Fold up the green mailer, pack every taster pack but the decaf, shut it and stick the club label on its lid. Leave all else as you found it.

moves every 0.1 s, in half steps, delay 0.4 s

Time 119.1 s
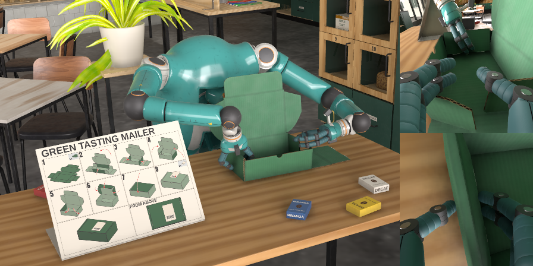C519 R518697719508589546596481519029t500479643i512523646m488527646e441636707 L575682733405514471473513595030t500525645i512476647m488478646e621675825

R500500500501496502500 L488496516502494501500m500502500
R500500500i500498500 L488502516502494501500m500503500
R499500498498498501500t500503499m500497500 L489504514502494501500
R499500498499496502500i500497500 L494510508
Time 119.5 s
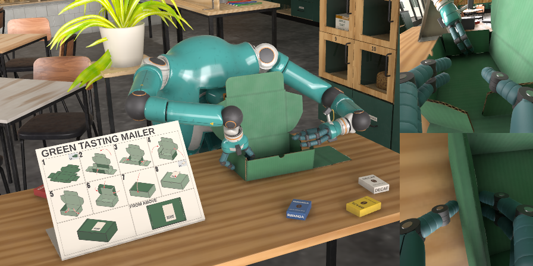C519 R519697719506589545596482521026t500483642i512524646m488527646e442636707 L574680734406514470472513595042t500529645i512472647m488469647e622675827

Rt500502499m500496500 L499514502
R500500500501496502500 L500516500
R499500498500496500500t500502499 L500516500
Rt500501499 L500518500m500501500
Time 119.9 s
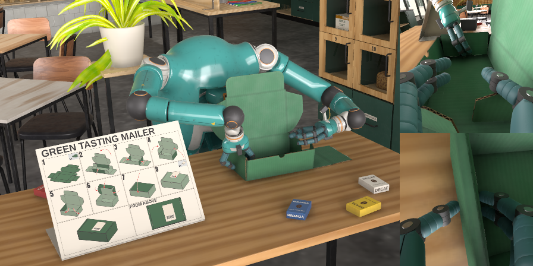C519 R518697719505589545596483524025t500483642i512524646m488527646e443635707 L572681737407514466468511594041t500529645i512472647m488471647e622676832

Rm500498499 L501518502
L499518502t500501501
Rt500500501 Lt500502501
hold
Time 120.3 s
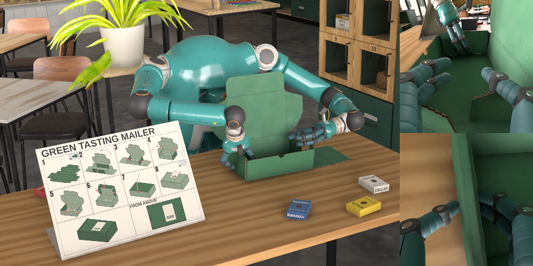C519 R518697719503589545595484526024t500483642i512523646m488526647e444635707 L572682737407514466467511594039t500528645i512472647m488471647e622676832

Ri500497499 Lt500504501
Rm500499500
Rt500499500 Lt500504501
Ri500498499 Lt500504501m500501500
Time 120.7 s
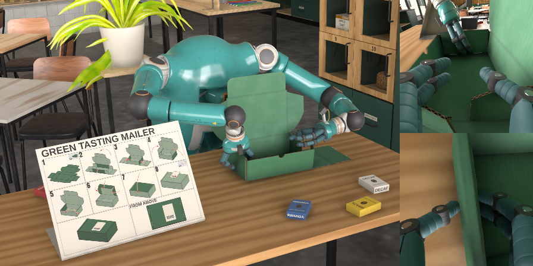C519 R518697719503589545595484526024t500483642i512523646m488525646e444635707 L572682737407514466468512594038t500527645i512472647m488472647e622676832

hold
Rm500500499 Lt500504500
Lt500504500
Lt500505500
hold
Lt500496500i500505500m500505500
Rm500499500 L495518506
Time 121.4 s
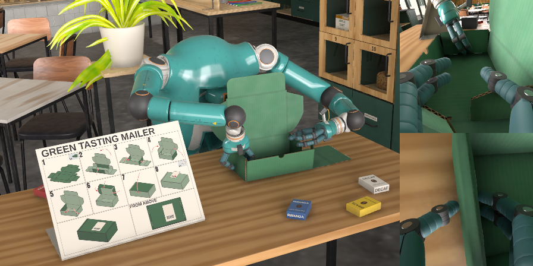C519 R518697719503589545595484526025t500482643i512523646m488526646e444635707 L572682737407515466468512594039t500528646i512472647m488472647e622676832

Rm500499501 L493518506t500495500i500505500m500505500
L494516508t500500501i500501500m500501500
L494516508t500492498i500507498m500507498
L494516508t500486494i500513496m500513496
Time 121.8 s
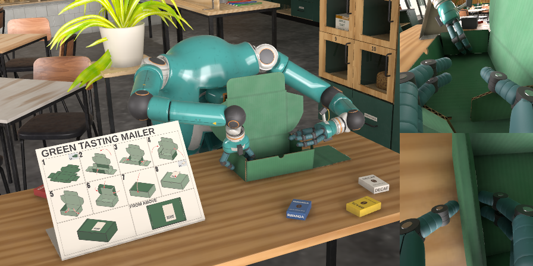C519 R518697719503589545595484526026t500482643i512523646m488526646e444635707 L572683737407515466468512594033t500525645i512475647m488474647e622676832

R499500498 L493516506t500488495
Lt500498499i500505499m500507499
Lt500506503i500498501m500501501
Lt500509504i500495502m500498502
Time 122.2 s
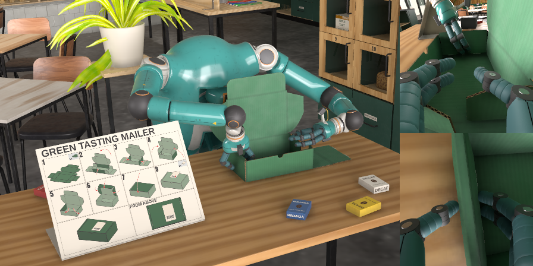C519 R518697718503589545595484526026t500482643i512523646m488526647e444635707 L571683738407515466468512594015t500513643i512482645m488480645e622676833

Lt500509503i500495502m500497501
Rm500500499 Lt500508503i500496502
Lt500507502i500497501m500498500
Lt500507502i500497501m500498501
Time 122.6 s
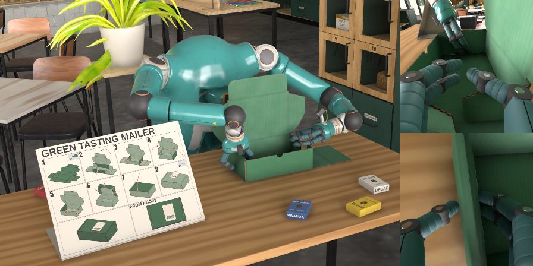C519 R518697718503589545595484526026t500482643i512523646m488526647e444635707 L571683738407514466468512594009t500511642i512486644m488484645e622677833

R499502498499498502500t500499503i500501501m500501501 Lt500507502m500498501
R498502499497496509500m500501501 L499512504
R495502497497496511500t500500502
R496502499497496509500t500504501 L499510504i500499500m500499500
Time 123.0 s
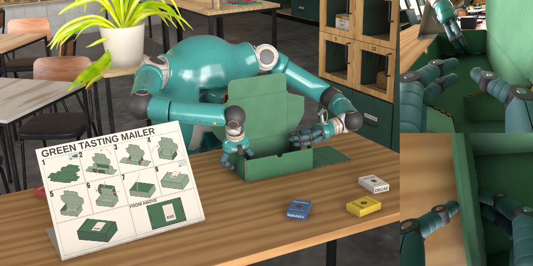C519 R518697718503589545595484526026t500482643i512523646m488527646e444635707 L571683738407514466468511594016t500515643i512481646m488482646e622677833

R496504499496496507500t500505500
R496504499497496505500t500505500 L497510503t500505501
R495502497499498504500t500506500
R495500497t500505500 Lt500505501
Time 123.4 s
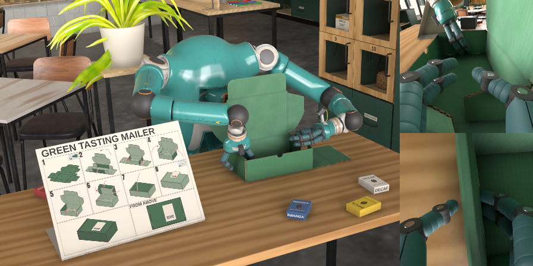C519 R517697718496590543595491529028t500482646i512525647m488528647e447635706 L571683738407514466468511594019t500516644i512480646m488480646e622677833

R495502497500500500500t500505500
R495502497501500498500t500505500
R496502499503502495500t500501499
R496502499503504491500t500506497i500492498m500493499
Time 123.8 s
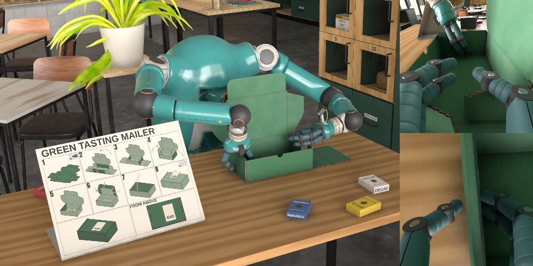C519 R516697718492590542595494531022t500488646i512526647m488528647e448634706 L571683738407514466468511594020t500517644i512480646m488479646e622677833

R498502499503506489500t500514492i500484495m500485496e473498500
R497500497505506488500t500522487i500477492m500478493
R497498497503506491500t500521486i500477491m500479492 L499510504
Rt500520488i500478492m500481493
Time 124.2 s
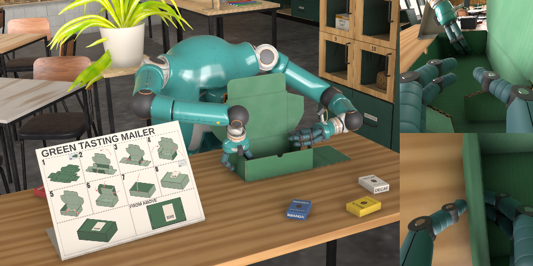C519 R516697717496590544595490529018t500493645i512526647m488529647e445635706 L571683738407514466468511594021t500518644i512480646m488479646e622677833

hold
Rt500517490m500484495
hold
R502500499
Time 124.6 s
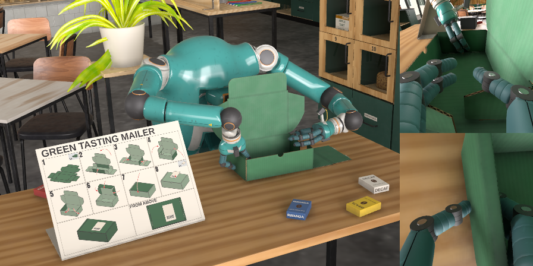C519 R515698717503589545595483525003t500500641i512519645m488520645e441635707 L571683738407514466468511594021t500518644i512480646m488479646e622677833

hold
R504500501
hold
R502500501501500498500
L499510502
hold
R502500501501500498500t500516490i500482493m500486494
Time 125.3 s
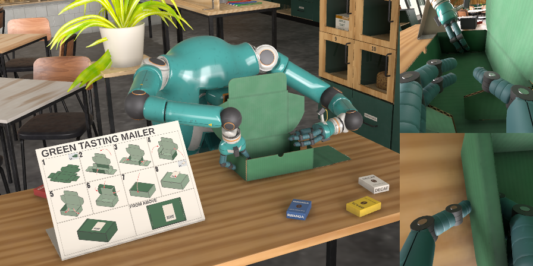C519 R516698717503589545595484525003t500499642i512519646m488519645e442635707 L571683738407514466468511594021t500518644i512480646m488480646e622677833

R500498500503504489500t500514492i500484494m500488495 L499508502
R498498499506510479500t500513493i500485494m500489496
R496500499510512476500t500512494i500486495m500490497 L499506502
R497498497510512476500i500488495m500492497
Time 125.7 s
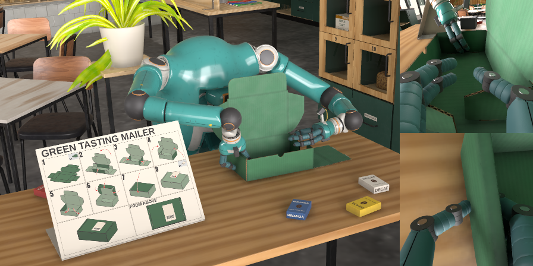C519 R516698717504589546595483526003t500499642i512519646m488519645e441635707 L571683738407514466467511594021t500518644i512480646m488480646e622677833

R496498495508512479500i500490496m500493498 L499506502
R496502495509512481500m500494498
R496506495508510485500i500492497m500494499
R499510496m500494499
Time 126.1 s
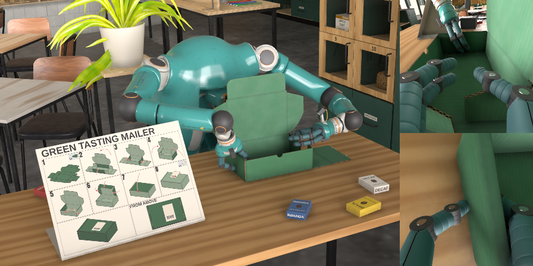C519 R515698718518586548593470520005t500495644i512517646m488518645e433638708 L571683738407514466468511594022t500519644i512480646m488479646e622677833

R499514496
R499516496
R497518497
hold
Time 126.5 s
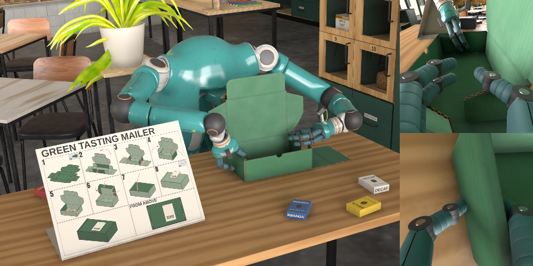C519 R515698718525584549591463517008t500494645i512517646m488521644e430639709 L571683738407514466468511594022t500519644i512480646m488479646e622677833

Ri500490496m500489498
hold
Rt500515492i500491496m500490498
R499520496t500512494i500494498m500493500
R499524496508508493500t500510495i500496498m500495500
R497528497508508491500t500509496m500496500
R496532495508508493500t500508497i500498499m500495500
R496534495508508498500t500507497m500494500
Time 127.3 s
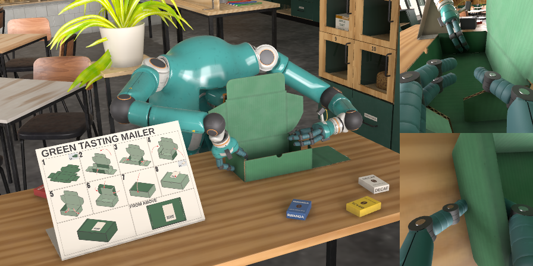C519 R515698718525584549591463517009t500494644i512517645m488522644e430639709 L571683739407514466468511594022t500519644i512480646m488479646e622677833

R497536497506506500500t500507498i500497499m500493500
R497536497508506498500t500506498i500497499
R495536497509508495500m500492500 L499506498
hold
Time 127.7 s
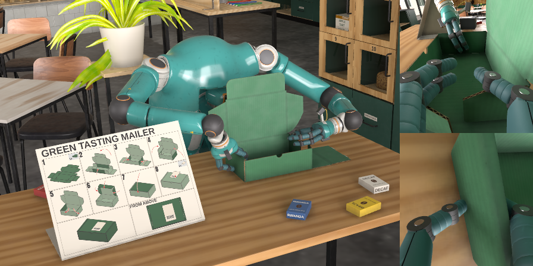C519 R516698718528583549590460516013t500493644i512519646m488527645e429640709 L571683739407514466468511594022t500519644i512480646m488479646e622677833

R495534497509506502500i500497499
hold
hold
Rm500491499
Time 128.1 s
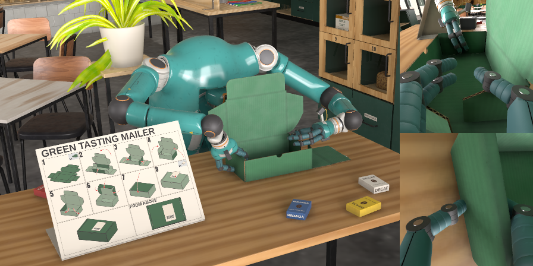C519 R516698718529583548590459516015t500492644i512520646m488529646e428640709 L571683739407514466468511594022t500519644i512480646m488479646e622677833

hold
R495534497
R495536497t500506499m500491500
hold
R495538497510506499500
R495538497511506501500
R495538497509506503500
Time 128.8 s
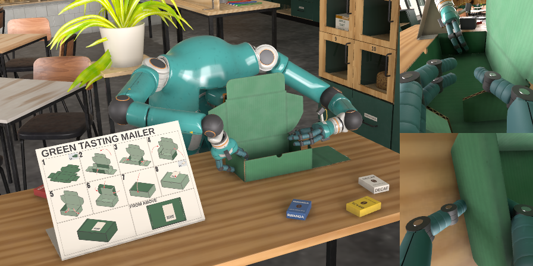C519 R516698717529583548590460516016t500492644i512521646m488530646e428640709 L570683739407514466468511594022t500519644i512480646m488479646e622677833

R495538497511506501500
hold
hold
hold
R495538497511506503500
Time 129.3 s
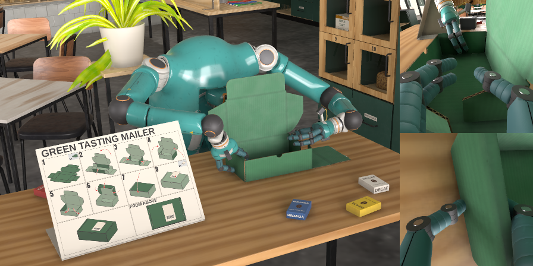C519 R516699717528583547590460517017t500492645i512521646m488530646e428640709 L571683739407514466468511594022t500519644i512480646m488479646e622677833

hold
hold
hold
hold
hold
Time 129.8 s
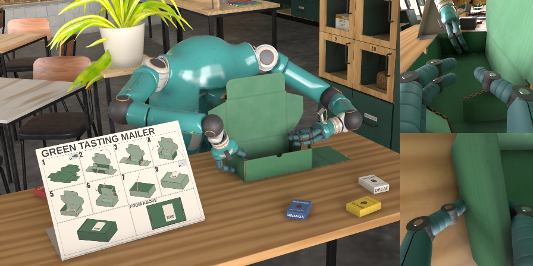C519 R516699717528583548590460517017t500492645i512521646m488530646e428640709 L570683739407514466468511594022t500519644i512480646m488479646e622677833

R494540500511506501500
R493540498512508498500
R495540497511506501500
R495540497510504505500
R496540499511506503500e501516502
R494540500512508498500
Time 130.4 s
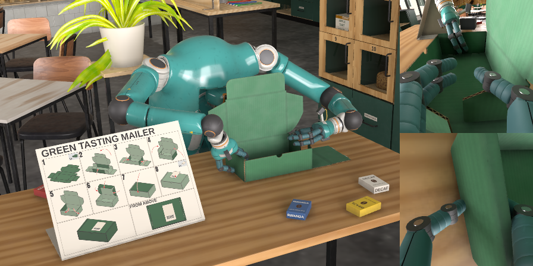C519 R516699717530583547590459516017t500491645i512521646m488531646e428640709 L571683739407514466468511594022t500519644i512480646m488479646e622677833

R494540500513506500500
hold
hold
R496540499511506503500 L501502496
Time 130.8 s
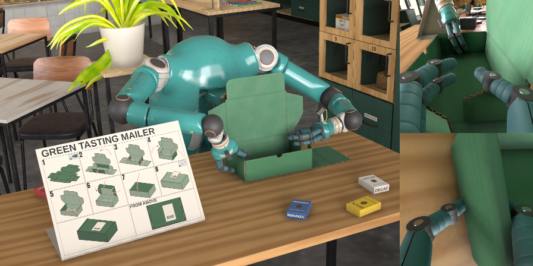C519 R516699717529583547590459517017t500491645i512521646m488531646e428639709 L570683739407514466468511594023t500519644i512480646m488479646e622677833

hold
hold
hold
L501502496
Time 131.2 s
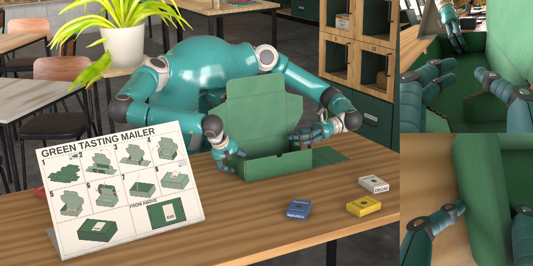C519 R516699717528584547590460517017t500492645i512521646m488531646e428639709 L570682739407514466468511594023t500520644i512480646m488479646e622677833

hold
hold
R496538499
Rt500505499i500498500m500491500
R496532499t500502499i500499500m500496500 Li500499500m500499500
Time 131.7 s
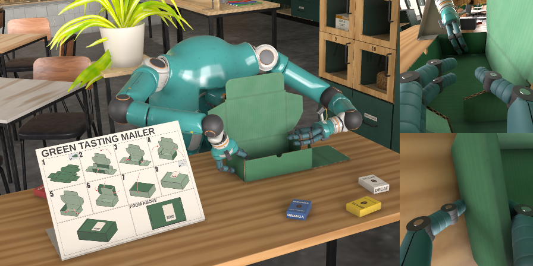C519 R516699717529583547590460517017t500492645i512521646m488531646e428639709 L570682739407514466468511594023t500520645i512480646m488479646e622677833

R498522501511504503500t500499500i500500499m500500499 Lt500503501i500498500m500498500
R501514502t500498500i500501500m500501500 L501508498t500504501i500497500m500497500
R502504501509504503500t500497500i500502500m500502500 L500508500i500497500
R505498503507500508500t500497500i500503500m500502500 L500508500t500503500m500498500
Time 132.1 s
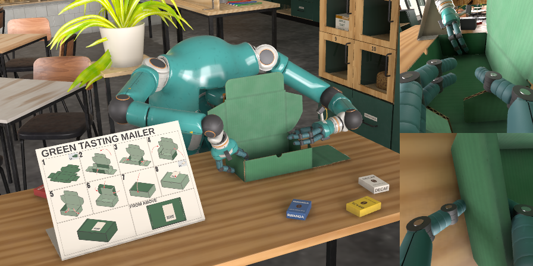C519 R516699717529583547590460516018t500492645i512521646m488531646e428639709 L570682739407514466468511594024t500520645i512479646m488479646e622677833

R507496502502496514500 Lt500503500
R507492504497492518500m500501500 L501508498
R507492504494490523500m500498500 L501508498
R509494503493490525500i500498499m500496500 Lt500502500
